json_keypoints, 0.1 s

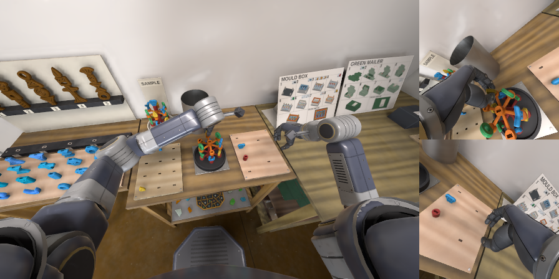R 454 -329 112, 0 0 -100, 99 13 0, 33, tips 15 23 124, 24 71 125, 7 71 125, -10 40 66, -21 39 60. L 512 -19 136, 0 0 -100, -99 -13 0, 4, tips 14 -36 124, 23 -54 125, 6 -55 125, -10 -43 56, -22 -42 51. Base. Head -3 52. Camera 109 -5 594, 62 -3 -79, -5 -100 0
{"right": {"points": [454.3, -328.9, 232.4, 427.7, -332.2, 112.5, 480.4, -325.5, 112.4], "thumb": [14.7, 22.8, 124.0], "index": [23.9, 70.8, 125.0], "middle": [6.5, 71.0, 125.1], "ring": [-9.7, 40.1, 66.2], "little": [-21.1, 38.8, 59.9]}, "left": {"points": [512.4, -19.0, 256.2, 500.3, -20.6, 136.2, 523.6, -17.5, 136.1], "thumb": [14.3, -36.1, 123.6], "index": [23.4, -54.4, 124.8], "middle": [5.9, -54.9, 124.8], "ring": [-10.0, -42.8, 56.1], "little": [-22.1, -42.1, 50.7]}, "base": [0.0, 0.0, 0.000], "head": [-0.052, 0.901]}

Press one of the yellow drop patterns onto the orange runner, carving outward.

{"right": {"points": [454.3, -328.9, 232.4, 427.9, -332.3, 112.4, 480.3, -325.6, 112.3], "thumb": [14.8, 22.6, 124.1], "index": [23.9, 70.9, 125.0], "middle": [6.8, 70.8, 125.0], "ring": [-9.7, 40.1, 65.9], "little": [-20.9, 38.8, 59.9]}, "left": {"points": [512.6, -18.0, 255.5, 502.2, -19.4, 135.6, 522.1, -16.7, 135.5], "thumb": [14.8, -48.2, 119.6], "index": [21.8, -48.2, 122.6], "middle": [5.5, -48.4, 121.7], "ring": [-10.1, -43.0, 56.1], "little": [-21.7, -42.2, 50.6]}, "base": [0.0, 0.1, 0.000]}
